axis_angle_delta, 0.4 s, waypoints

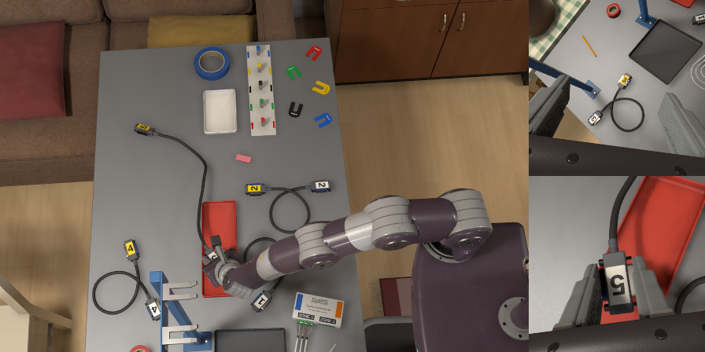R 639 -246 77, 35 -53 -77, -82 -58 2, 34. L 425 247 407, 60 -32 -73, -76 -51 -40, 94. Base. Camera 474 279 1781, 1 -41 -91, -100 2 -2

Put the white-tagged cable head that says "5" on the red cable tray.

right position: -0.3 1.2 -3.9; rotation: 0.84 0.42 0.33 1.2; gripper: 0.0
left position: 0.0 0.0 0.0
base: 0.0 0.0 0.0
